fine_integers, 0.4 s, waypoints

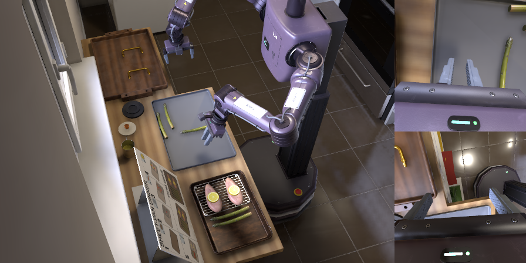R 468 -265 153, -10 -15 -98, -99 5 9, 110. L 468 188 78, 40 2 -92, 4 -100 0, 22. Base. Camera 803 1324 1592, -16 -61 -78, -96 26 -1
46819,-26529,15252,20469,-21401,603,11000,46848,18838,7848,-30643,-606,-6379,2246,0,0,0

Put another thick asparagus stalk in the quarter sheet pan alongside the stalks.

46828,-26678,15206,20475,-21409,586,11000,46966,7752,6333,-30692,-349,-6347,2246,-5,5,1
